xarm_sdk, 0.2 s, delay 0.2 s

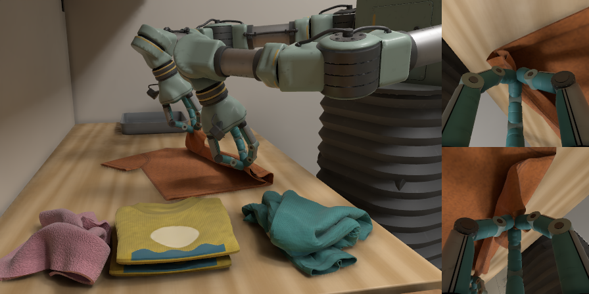R 470 -304 79, -44 3 -90, -89 7 44, 2, tips 0 -10 142, 7 3 141, -8 3 141. L 463 -48 49, -43 4 -90, 90 -6 -43, 0, tips 0 10 143, 5 -3 141, -6 -3 141. Base. Camera 865 677 289, -42 -87 -24, -90 43 0
right.set_servo_cartesian([470.2, -303.6, 78.7, 153.8, 0.0, -94.3])
right.set_gripper_position(11)
right.move_thumb(0.0, -9.9, 142.3)
right.move_index(7.4, 3.0, 141.1)
right.move_middle(-8.1, 3.3, 141.4)
left.set_servo_cartesian([462.5, -48.1, 48.7, -154.7, -0.4, 85.7])
left.set_gripper_position(0)
left.move_thumb(0.0, 9.6, 142.8)
left.move_index(5.0, -3.2, 141.0)
left.move_middle(-5.5, -3.4, 141.2)
base.move(0.0, 0.0, 0.0)

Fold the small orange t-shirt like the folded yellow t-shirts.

right.set_servo_cartesian([489.3, -304.4, 46.1, 149.5, 0.0, -94.3])
right.set_gripper_position(109)
right.move_thumb(0.0, 9.6, 129.1)
right.move_index(-17.7, -10.5, 119.8)
right.move_middle(18.9, -10.4, 119.1)
left.set_servo_cartesian([479.2, -48.3, 37.5, -154.2, 0.0, 85.7])
left.set_gripper_position(128)
left.move_thumb(0.0, -12.4, 127.7)
left.move_index(-18.9, 11.1, 120.3)
left.move_middle(19.5, 11.3, 119.0)
